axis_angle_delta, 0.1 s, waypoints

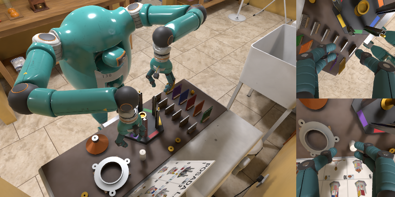R 528 -173 144, -1 0 -100, 1 100 0, 36, tips 0 -27 146, 12 26 147, -12 26 147. L 423 66 202, 1 1 -100, -88 -48 -1, 40, tips 0 29 145, 12 -28 147, -12 -28 147. Base. Camera 847 -362 777, -51 44 -74, 65 76 0

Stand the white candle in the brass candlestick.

right position: 1.9 1.8 -1.4; rotation: 0.13 -0.66 0.74 0.7; gripper: 3.7; thumb: 0.0 0.0 0.0; index: 0.0 0.0 0.0; middle: 0.0 0.0 0.0
left position: -0.2 3.5 0.0; rotation: 0.04 0.05 -1.00 9.0; gripper: 3.9; index: 0.0 -0.1 0.0; middle: 0.0 -0.1 0.0
base: 0.0 0.0 0.0
